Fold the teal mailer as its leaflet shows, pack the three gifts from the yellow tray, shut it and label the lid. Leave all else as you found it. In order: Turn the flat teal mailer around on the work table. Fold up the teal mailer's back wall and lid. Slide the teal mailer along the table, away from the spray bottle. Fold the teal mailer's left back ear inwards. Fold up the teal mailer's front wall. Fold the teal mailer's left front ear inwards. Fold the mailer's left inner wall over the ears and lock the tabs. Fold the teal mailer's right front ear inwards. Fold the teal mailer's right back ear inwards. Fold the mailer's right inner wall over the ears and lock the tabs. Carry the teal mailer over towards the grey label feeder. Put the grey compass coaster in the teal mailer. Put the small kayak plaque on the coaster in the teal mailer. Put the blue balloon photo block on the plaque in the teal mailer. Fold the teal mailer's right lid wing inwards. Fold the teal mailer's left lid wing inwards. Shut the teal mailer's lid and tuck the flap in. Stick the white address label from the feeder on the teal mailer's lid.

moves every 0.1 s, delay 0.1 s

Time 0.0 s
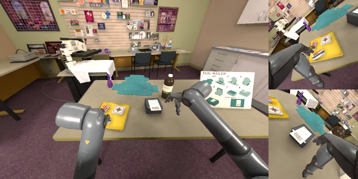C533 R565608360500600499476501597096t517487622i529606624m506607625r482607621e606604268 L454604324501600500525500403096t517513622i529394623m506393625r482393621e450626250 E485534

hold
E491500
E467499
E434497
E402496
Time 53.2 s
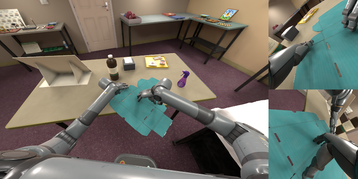C548 R525644346517598508408513536096t517484620i529609622m506612622r482610619e602595273 L472653370501600495458496409029t559397574i533357596m506345599r478356597e421617273 E506549

Rm500497501 L487502490m500503504
Ri500501499 L475502480498499500500m500502502
L470503474
Ri500501499 L471503470499498501500
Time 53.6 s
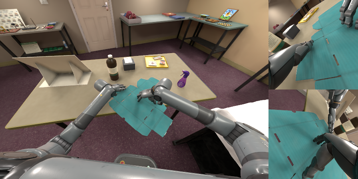C548 R525644346517598508407513536096t517484620i529609622m506611623r482610619e602595273 L465652364502600495458496409030t559397574i533357596m506345599r478355596e417617268 E506549

Rm500496501 L474503469m500505505
L476503468498498500500m500506507
L479503465e490499464
Ri500499501 L481503463m500505506r500501501
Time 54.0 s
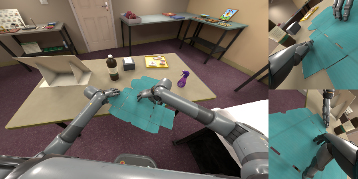C548 R525644346517598508407513536096t517484620i529610621m506611622r482610619e602595273 L455652351502600496460497409030t559397574i533357596m506345598r478355596e409617253 E506549

L484504462498498501500m500506507
Rm500497502 L487504462m500507508r500501501
L491504461497498501500m500508509r500501501
L493504462
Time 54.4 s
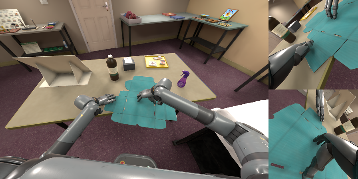C548 R525644346517598508407513535096t517484620i529609622m506610623r482610619e602595273 L449652335502600496461497408030t559397574i533357596m506344598r478356597e406615236 E506549

Rm500497501 L496504475m500509510
hold
Lm500510511
hold
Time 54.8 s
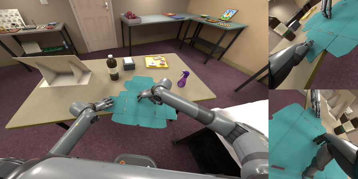C548 R525644346517598509407513535096t517484620i529609622m506610623r482610619e602595273 L448652327502600496462497407030t559397574i533357596m506344598r478356597e405613225 E506549

R503501502 L499502498m500511512
R507491509499505498500 L499488500498501500500m500512512r500499500
R512482517499510499500 L498476503499502499500m500512512
R515485523500514500500m500501500 L496481511502505497500m500505505
